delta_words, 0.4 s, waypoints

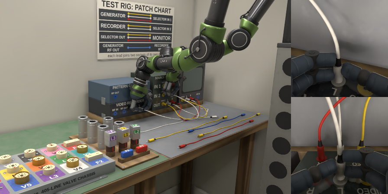R 148 314 1461, -4 100 8, -69 3 -73, 4, tips 0 -10 128, 12 10 130, -12 11 130. L -5 363 1326, 18 93 31, -75 33 -57, 4, tips 0 10 127, 12 -11 130, -12 -11 130. Base. Camera 413, 1 21 98, 100 -3 0

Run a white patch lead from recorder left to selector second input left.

R left 12 up 1 away 12 tipaway 0 close 4t500520485i500483490m500483490 L left 10 up 1 away 12 tipaway 0 close 4t500481486i500516490m500517490 B500500500
